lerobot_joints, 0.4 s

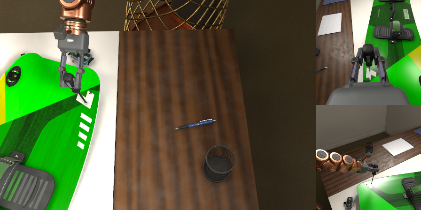R joints -54 13 36 18 39 1 80, 756 306 224, 68 51 -52, 59 -81 -2, 26. Torso joints 616. Camera 954 839 1082, -32 -33 -89, -69 72 -1
{"j1.pos": -54.2, "j2.pos": 13.0, "j3.pos": 36.2, "j4.pos": 18.2, "j5.pos": 39.3, "j6.pos": 0.7, "j7.pos": 80.0, "grip.pos": 27, "t1.pos": 616.3}

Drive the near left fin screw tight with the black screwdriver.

{"j1.pos": -55.1, "j2.pos": 13.0, "j3.pos": 36.9, "j4.pos": 18.0, "j5.pos": 39.6, "j6.pos": 0.8, "j7.pos": 78.9, "grip.pos": 1, "t1.pos": 616.3}
